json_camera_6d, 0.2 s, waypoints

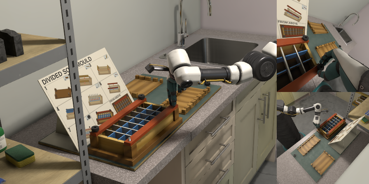R 134 33 1699, 5 92 39, -1 -39 92, 24, tips 15 26 125, 24 64 125, 6 65 125, -10 41 61, -22 40 55. Base. Camera 815, -6 -92 -39
{"arm": {"position": [0.134, 0.033, 1.699], "rotation": [-0.999, 0.053, 0.013, -0.009, -0.393, 0.920], "gripper": 0.024, "thumb": [0.015, 0.026, 0.125], "index": [0.024, 0.064, 0.125], "middle": [0.006, 0.065, 0.125], "ring": [-0.010, 0.041, 0.061], "little": [-0.022, 0.040, 0.055]}, "base": [0.000, 0.000, 0.000]}

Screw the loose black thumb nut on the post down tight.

{"arm": {"position": [0.134, 0.033, 1.700], "rotation": [-0.928, 0.191, -0.320, -0.369, -0.344, 0.863], "gripper": 0.030, "thumb": [0.015, 0.023, 0.125], "index": [0.024, 0.068, 0.125], "middle": [0.006, 0.068, 0.125], "ring": [-0.010, 0.041, 0.061], "little": [-0.021, 0.040, 0.055]}, "base": [0.000, 0.000, 0.000]}
